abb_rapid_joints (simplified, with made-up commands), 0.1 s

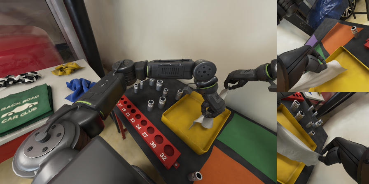R joints 105 30 -99 67 117 -57 -48, 656 -107 212, 25 -7 -97, 26 96 0, 0, tips 12 34 103, 14 46 105, 6 38 53, -9 36 47, -18 35 43. L joints 89 22 -80 93 107 -66 -38, 469 -56 161, 9 -2 -100, 26 97 0, 0, tips 11 -34 104, 14 -46 105, 6 -38 55, -8 -35 49, -18 -35 44. Torso joints 584. Base. Head 36 44. Camera 121 48 509, 58 43 -69, 59 -81 0
T_ROB_R: MoveAbsJ [104.8,30.0,-98.7,66.5,116.9,-56.7,-47.8], v10, fine, tool0;
T_ROB_R: g_MoveTo 0.0;
T_ROB_R: Set_thumb [12.0,34.4,103.2];
T_ROB_R: Set_index [14.0,45.9,104.6];
T_ROB_R: Set_middle [5.6,37.6,53.0];
T_ROB_R: Set_ring [-8.6,36.5,47.4];
T_ROB_R: Set_little [-18.1,35.3,43.2];
T_ROB_L: MoveAbsJ [88.8,22.4,-80.1,93.4,106.9,-66.4,-38.3], v10, fine, tool0;
T_ROB_L: g_MoveTo 0.0;
T_ROB_L: Set_thumb [11.4,-34.2,103.7];
T_ROB_L: Set_index [13.7,-46.1,104.7];
T_ROB_L: Set_middle [5.7,-37.7,54.5];
T_ROB_L: Set_ring [-8.0,-35.0,48.9];
T_ROB_L: Set_little [-17.8,-34.6,44.1];
Set_torso [584.1];
Set_base [0.0,0.0,0.0];
Set_head [36.2,43.6];

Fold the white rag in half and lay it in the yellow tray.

T_ROB_R: MoveAbsJ [103.5,27.3,-98.7,64.7,116.2,-55.4,-47.2], v150, fine, tool0;
T_ROB_R: Set_thumb [14.0,45.6,99.3];
T_ROB_R: Set_index [16.0,33.8,99.5];
T_ROB_R: Set_middle [5.5,37.7,53.6];
T_ROB_R: Set_ring [-9.1,36.0,47.8];
T_ROB_R: Set_little [-17.8,35.3,43.1];
T_ROB_L: MoveAbsJ [88.7,24.9,-79.2,93.8,108.0,-67.9,-40.0], v100, fine, tool0;
T_ROB_L: Set_thumb [12.9,-39.5,102.0];
T_ROB_L: Set_index [14.7,-42.0,103.6];
T_ROB_L: Set_middle [5.7,-37.7,54.3];
T_ROB_L: Set_ring [-8.1,-35.5,48.4];
T_ROB_L: Set_little [-17.6,-34.6,44.2];
Set_base [0.0,-0.1,0.0];
